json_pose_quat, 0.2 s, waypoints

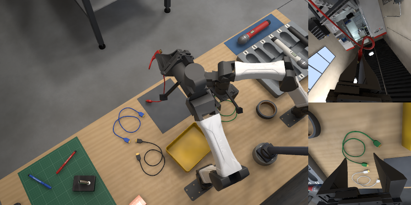R 278 15 904, -4 -9 -100, -1 100 -8, 75. L 462 263 1287, 99 -12 2, 8 76 65, 9. Camera 8 553 2045, 38 -21 -90, -56 -82 -4
{"right": {"position": [0.278, 0.015, 0.904], "rotation": [0.020, 0.002, -0.999, 0.043], "gripper": 0.075}, "left": {"position": [0.462, 0.263, 1.287], "rotation": [0.683, 0.283, 0.641, 0.205], "gripper": 0.009}}

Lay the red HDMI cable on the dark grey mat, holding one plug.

{"right": {"position": [0.277, 0.015, 0.904]}, "left": {"position": [0.459, 0.263, 1.254], "rotation": [0.673, 0.228, 0.690, 0.140], "gripper": 0.000}}
